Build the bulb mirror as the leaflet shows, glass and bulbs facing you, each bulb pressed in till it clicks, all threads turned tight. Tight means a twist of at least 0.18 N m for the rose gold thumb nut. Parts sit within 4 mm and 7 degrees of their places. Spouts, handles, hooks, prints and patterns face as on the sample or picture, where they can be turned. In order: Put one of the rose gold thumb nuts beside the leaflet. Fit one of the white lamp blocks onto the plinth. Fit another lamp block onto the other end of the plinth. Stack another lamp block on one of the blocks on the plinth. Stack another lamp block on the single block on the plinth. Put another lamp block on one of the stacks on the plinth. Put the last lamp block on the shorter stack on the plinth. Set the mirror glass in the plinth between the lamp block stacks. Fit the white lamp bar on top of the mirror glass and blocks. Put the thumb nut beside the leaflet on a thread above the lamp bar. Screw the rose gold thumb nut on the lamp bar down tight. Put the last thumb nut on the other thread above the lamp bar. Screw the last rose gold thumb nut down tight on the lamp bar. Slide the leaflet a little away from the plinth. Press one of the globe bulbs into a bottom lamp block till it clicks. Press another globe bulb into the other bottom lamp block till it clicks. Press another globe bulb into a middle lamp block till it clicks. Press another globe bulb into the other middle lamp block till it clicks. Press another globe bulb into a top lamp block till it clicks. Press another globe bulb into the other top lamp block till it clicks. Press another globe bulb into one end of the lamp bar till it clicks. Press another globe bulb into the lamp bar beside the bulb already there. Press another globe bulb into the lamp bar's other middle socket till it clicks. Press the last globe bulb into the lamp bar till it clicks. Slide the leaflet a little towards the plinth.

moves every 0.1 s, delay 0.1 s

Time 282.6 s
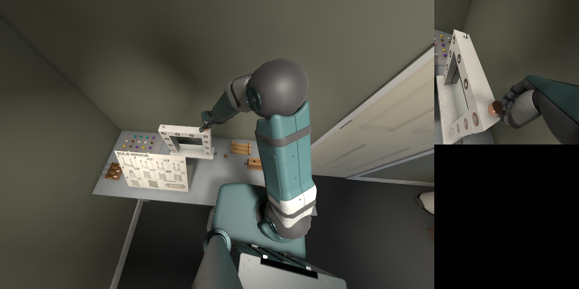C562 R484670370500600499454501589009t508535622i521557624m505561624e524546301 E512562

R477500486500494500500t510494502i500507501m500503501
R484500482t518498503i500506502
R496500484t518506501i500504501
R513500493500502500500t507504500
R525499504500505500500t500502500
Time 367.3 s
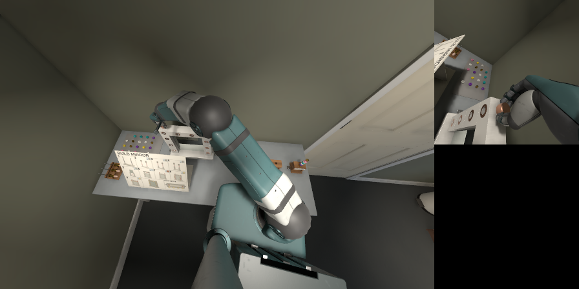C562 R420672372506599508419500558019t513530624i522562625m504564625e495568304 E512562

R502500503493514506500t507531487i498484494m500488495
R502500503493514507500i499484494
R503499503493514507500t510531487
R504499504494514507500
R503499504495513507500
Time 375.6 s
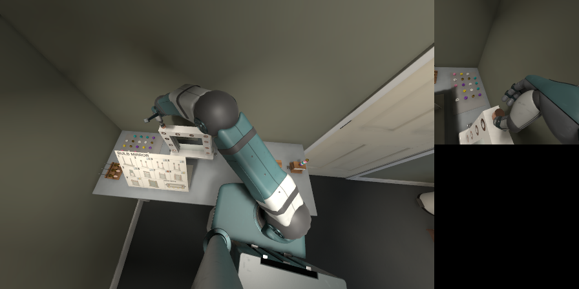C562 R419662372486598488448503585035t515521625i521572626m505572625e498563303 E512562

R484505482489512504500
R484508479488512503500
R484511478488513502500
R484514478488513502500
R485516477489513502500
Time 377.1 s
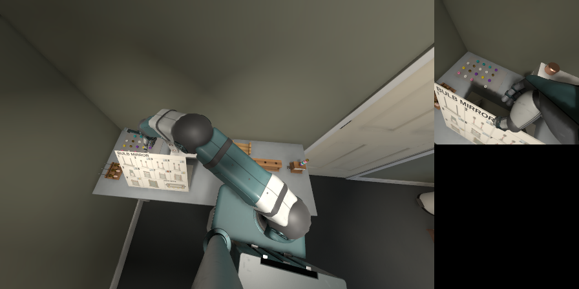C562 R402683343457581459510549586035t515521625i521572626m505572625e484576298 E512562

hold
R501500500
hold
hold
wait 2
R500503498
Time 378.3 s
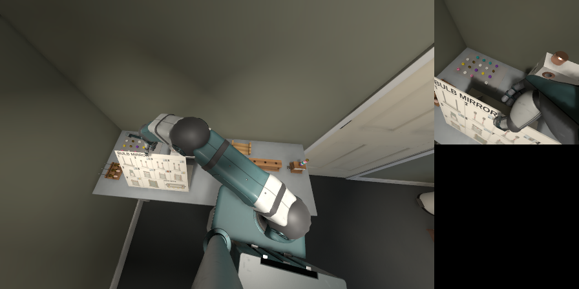C562 R401689339458580458509550586035t515521625i521572626m505572625e483578297 E512562

R499513492
R499509494500499500500
hold
hold
hold
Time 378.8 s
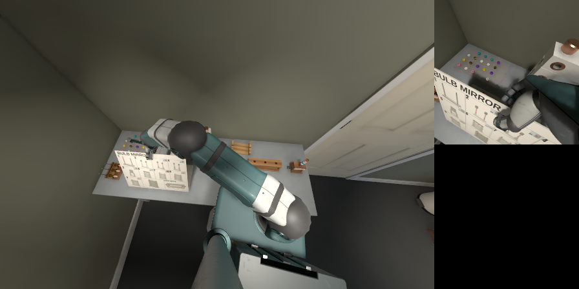C562 R401694336459580457508550586035t515521625i521572626m505572625e481581297 E512562

R501500500t500506500i500494500m499496500
hold
Rt500506500i500494500m500496501
Rt500505500i500494500m500496501
Rt500505500i500494500m500495500
Rt500505500i500494500m500494500
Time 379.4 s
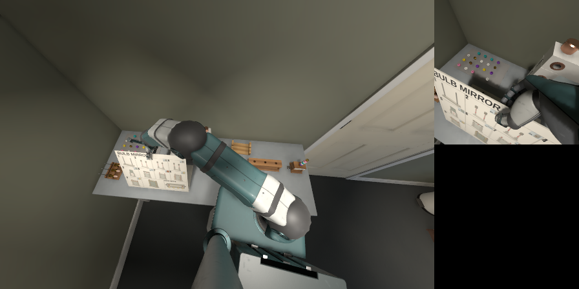C562 R401694336459580457508550586020t515529625i521562626m504565626e481581297 E512562

Rt500505500i500493500m500494500
Rt500505500i500494500m500494500
Rt500505500i500493500m500494500
Rt500505499i500493499m500494499
Rt500505499m500494499
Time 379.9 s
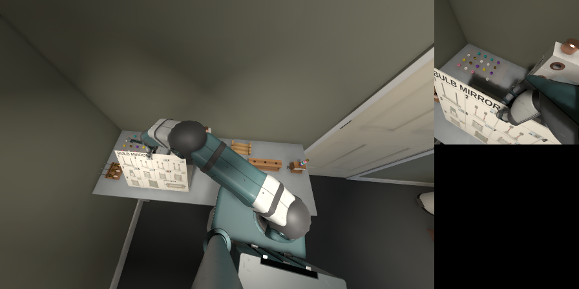C562 R401694336459580457508550586005t515536625i522554626m504557626e481581297 E512562

Rt500505500i500498500m500494500
Rt500503499i499496499m500499500
Rt501508497i499492497m500499499
Rt502514494i498488495m500497497
Rt502515494
Rt502515495i499488495m501496498
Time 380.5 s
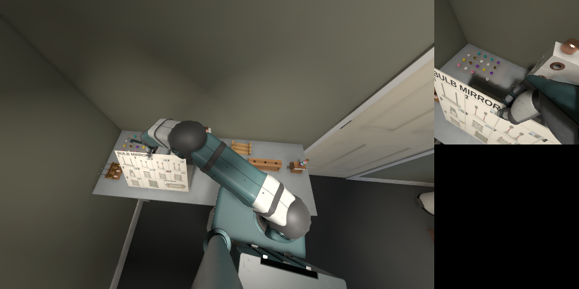C562 R401694336459580457508550586000t515538624i521551626m504553625e481581297 E512562

hold
Ri499488495
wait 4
R500499499
hold
hold
hold
R500500496
R500500491500499500500
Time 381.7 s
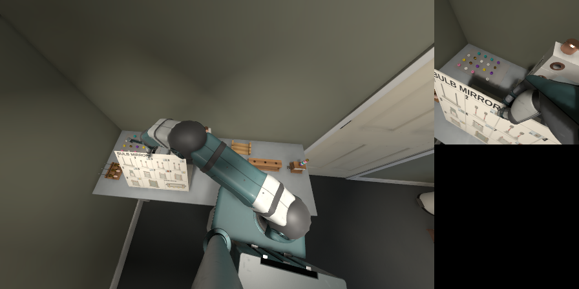C562 R401694336459580457508550586000t515539624i521551626m505553625e481581296 E512562

R499500488500498500500
R499501486
R499499486500498500500
R500499486500498500500
R499500488500498500500
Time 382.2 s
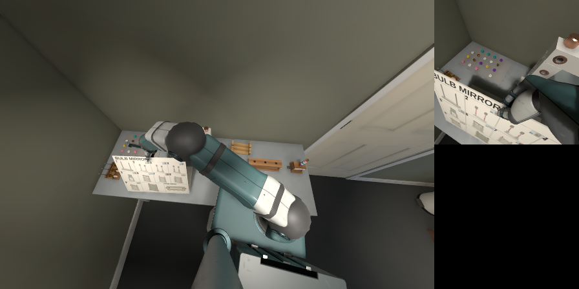C562 R401694329460580456505550586000t515539624i521551626m505553625e480579294 E512562

R499500490
R499500494500499500500
R500500497
hold
hold
Rt501511496i500491497m500497499
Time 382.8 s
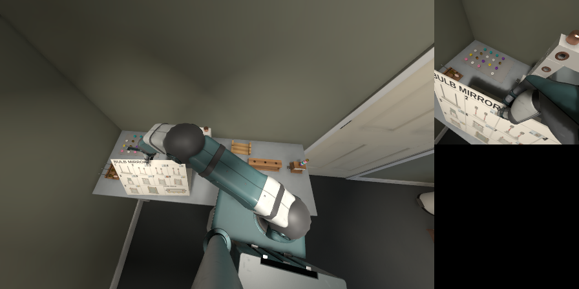C562 R400694326461580455504550586000t515539624i521552626m505553625e480578292 E512562

Rt500504499i500497499m500499500
Rt500499500i500501500m500501500
Rt500497500i500505501m500503500
Rt500495500i500506500m500505500
Rt500484500i499518500m500514500
Rt500488500i499515500m500514500
Ri500511499
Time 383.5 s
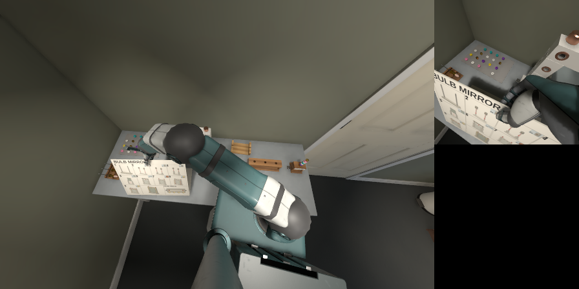C562 R400694326461580455504550586019t515529624i521563626m505562625e480578292 E512562

Rt500498500i500503499
hold
hold
Rm499500500
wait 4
R500496502
R501491505500501500500
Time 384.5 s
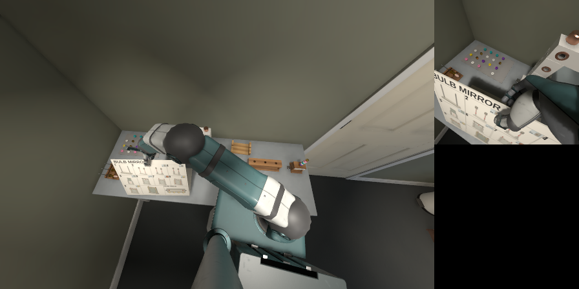C562 R400694326461580455504550586030t515524624i521570625m504570625e480578292 E512562

R501485509
R502482511500502500500
R502483509
R501488506
hold
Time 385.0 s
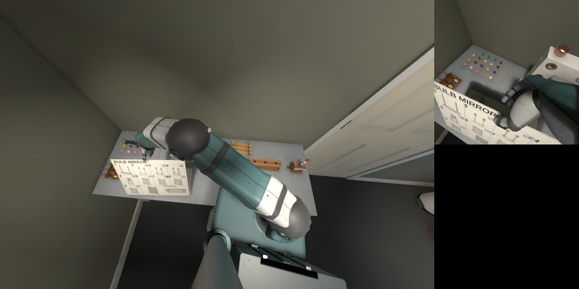C562 R401686330460580456506550586030t515524624i521570625m504570625e482574293 E512562

R500498501
hold
hold
R505500500500500499500t500494500i500506500m500506500
R511500500500499498500t500493500i500507500m500507500
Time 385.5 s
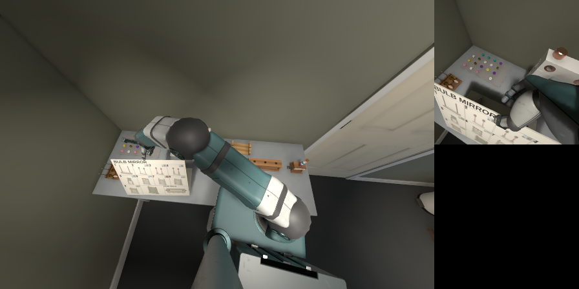C562 R401685331460580456506550586031t515524624i521570625m504570625e483574293 E512562

R521500500500498497500
R531499500500497496500
R542500500500496495500
R549500501500495495500t500499500
R553500501500495494500
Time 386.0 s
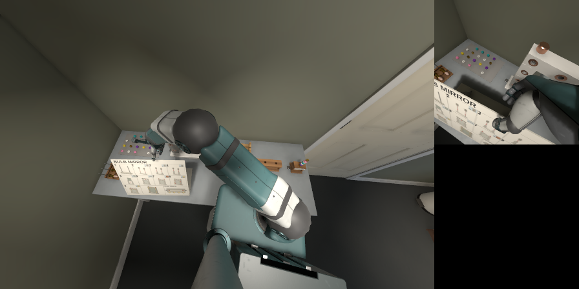C562 R417685331467583454504550587044t515517624i521576625m504576625e488567294 E512562

R554500500500495494500
R555501499499495495500
R555502500499495495500
R555503500499496495500
R555504500500497496500
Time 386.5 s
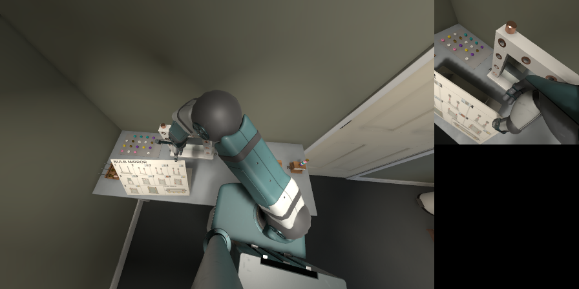C562 R446686331479585452501550587044t515517624i521576625m504576625e499557296 E512562

R555505499500497497500
R555507498500497497500
R555508498500498497500
R555510499501499498500
R555512498501500498500
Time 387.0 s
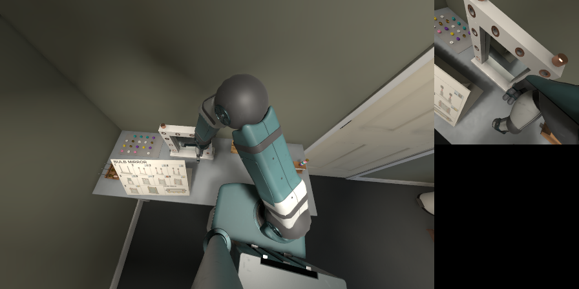C562 R476689330486586452500549587045t515517624i521576625m504576625e510551300 E512562

R555513497501500498500
R555515498502501499500
R554517497503502499500
R553519497504502499500
R553521496504503499500
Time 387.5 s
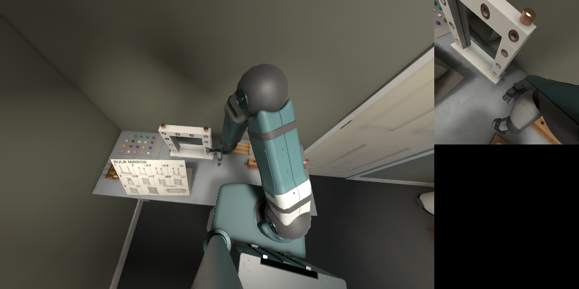C562 R504698328487589456503545589045t515517624i521576625m504576625e521552308 E512562

R553523496505504499500
R553524495505504498500
R552525494506504498500
R551526493506505497500
R551527491507506497500
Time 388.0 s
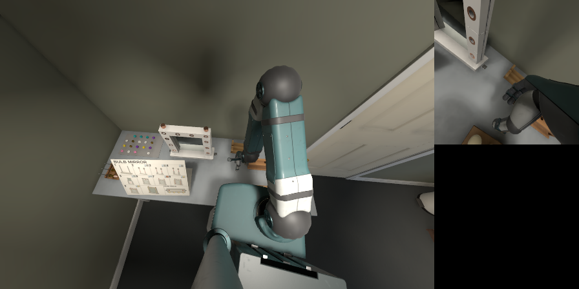C562 R531711326486593465511536593045t515517624i521577625m504576625e536562322 E512562

R551528489508507496500
R550527486509507495500
R549525484510507494500
R548523480510508492500
R547520476511510491500
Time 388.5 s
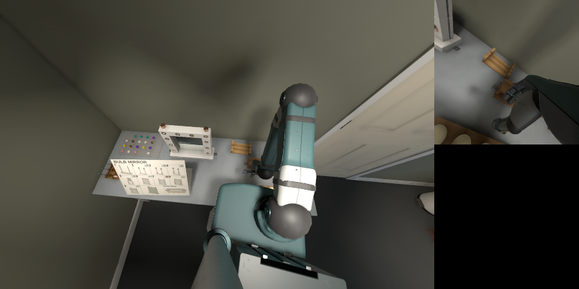C562 R556725319491598482526520594045t515517624i521577625m504577625e561583334 E512562

R544515472511511489500
R541511470510511488500
R537508470509511487500
R534506471508511487500
R528505474506510488500
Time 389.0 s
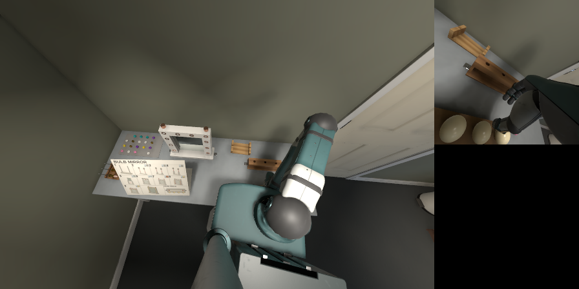C562 R578731305510600500546496589045t515517624i521577625m504577625e592609327 E512562

R522503479504508490500
R514502486502506493500
R509501492501504496500
R504501496
hold
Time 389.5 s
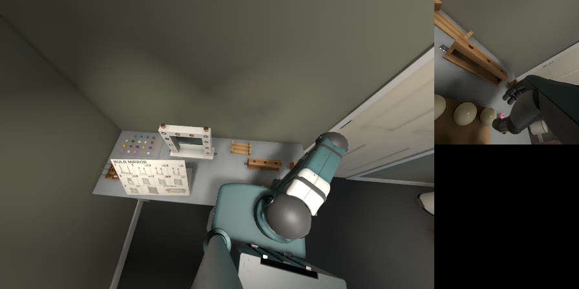C562 R587732298523597503555485582045t515517624i521577625m504577625e607622316 E512562

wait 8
R500500501
hold
hold
hold
R500504500
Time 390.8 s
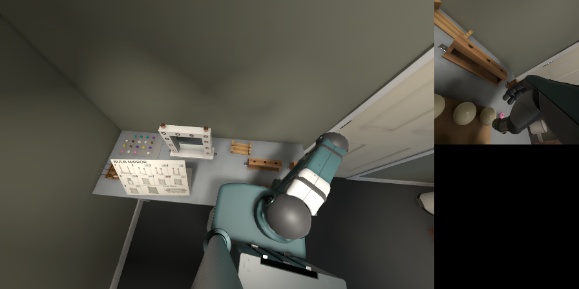C562 R588732298523597503555485582045t515517624i521577625m504577625e607623315 E512562

R500509500500500499500
R500515500
R500520500
R500521500
R500519500
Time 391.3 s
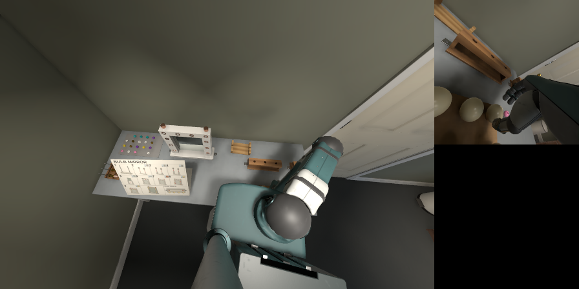C562 R588740298524597503554484582045t515517624i521577625m504577625e607628315 E512562

R500514500
R500509500
hold
R500501500
hold
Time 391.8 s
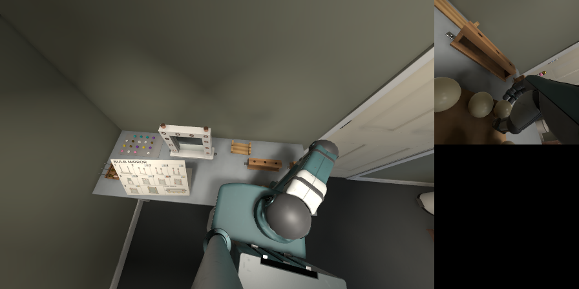C562 R588745298524597503555484582045t515517624i521577625m504577625e606634314 E512562

hold
Rt500505500i500495500m500495500
hold
Rt500505500i500495500
Rt500505500i500495500m500495500
Ri500494500m500495500
Rt500499500i500499500
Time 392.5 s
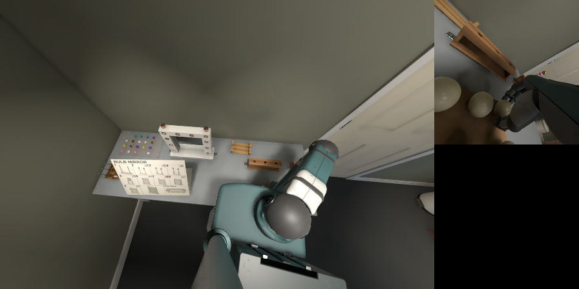C562 R588745298524597503555484582034t515522625i521571626m504571625e606634314 E512562

Rt500505499i500497499m501500500
Rt501513497i500493498m501499499
Rt502520495i500489497m500496498
Rt502519495i500488497
Rt502519496i499487497m500493498
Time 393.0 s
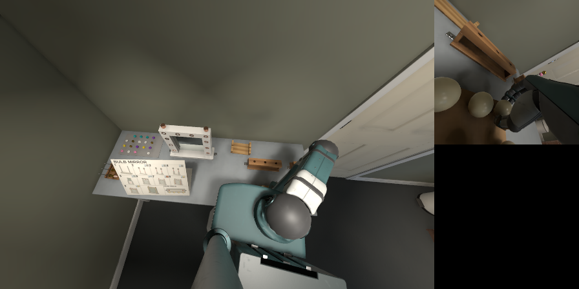C562 R588745298524597503555484582031t515524624i521570625m504570625e606634314 E512562

hold
hold
hold
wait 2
R500497501
R500493501500499500500
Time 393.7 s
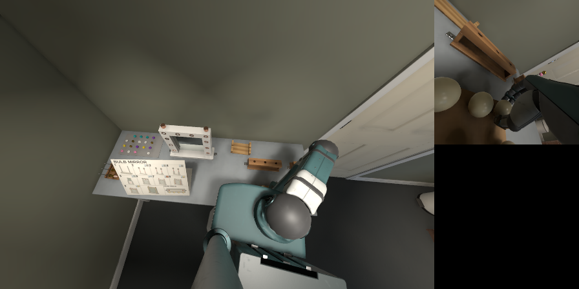C562 R588745298524597503555484582031t515524624i521570626m504570625e606634314 E512562

R500487500
R500483500
R500479500
R500479500
R500484500
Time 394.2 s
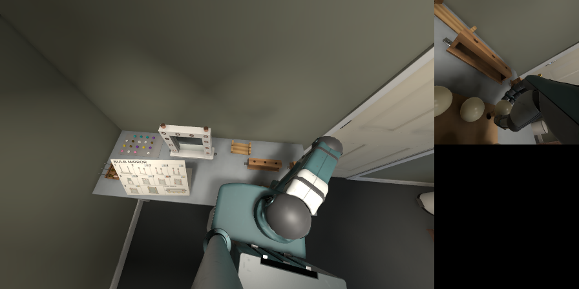C562 R588738298524597503554484583031t515524624i521570626m504570625e607627315 E512562

R500490500
R500495500
hold
hold
R499500501500499500500
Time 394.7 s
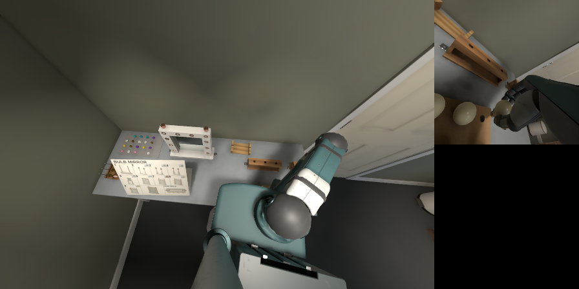C562 R588733298524597503554484583031t515524624i521570626m504570625e607623315 E512562

R497499503499497499500
R494499506498493498500
R492499508498490496500
R488498510498487495500
R485497512498485495500
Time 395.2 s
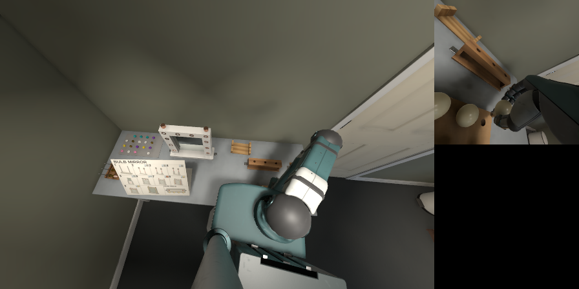C562 R585732301527596504543484589031t515524624i521570626m504570625e603623319 E512562

R483498513498483494500
R482498512498482493500
R482498511498482493500t501518495
R481499511499483493500
R481500511499483493500
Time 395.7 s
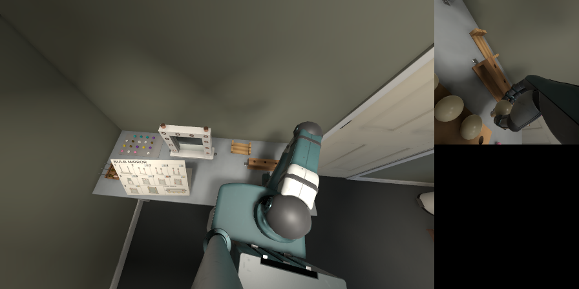C562 R576731307537592510511485598031t515524624i521570626m504570625e589624329 E512562

R480499510499482493500
R480499510499482493500
R480500510500483493500
R479500510501483493500
R479499509501483493500
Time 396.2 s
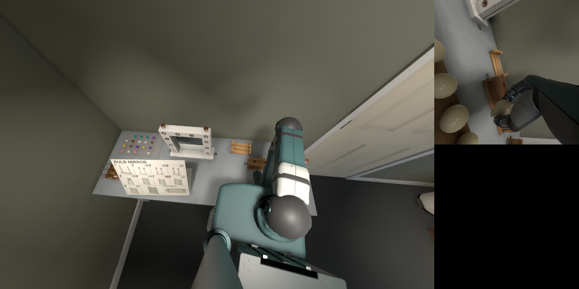C562 R566731313544587522477487596031t515524624i521570626m504570625e572625336 E512562

R479500509501483492500
R479500509501482492500
R478500509501483492500
R478500509502483492500
R478500509502483492500
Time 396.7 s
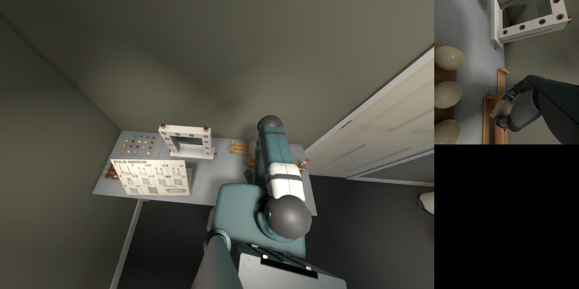C562 R555730318546580539446491584031t515524624i521570626m504570625e554626339 E512562

R477500509502483492500
R477501509503483492500
R476501509504484492500
R476500509504484492500
R475500509504484492500
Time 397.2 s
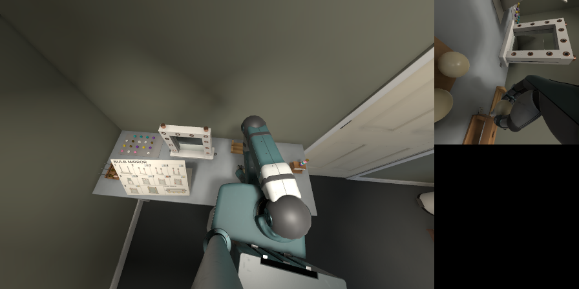C562 R543730324543570557422497563031t515524624i521570626m504570625e537627338 E512562

R474501510505484492500
R474501510506484491500
R473501510506484491500
R473501510506484491500
R472501511507485491500
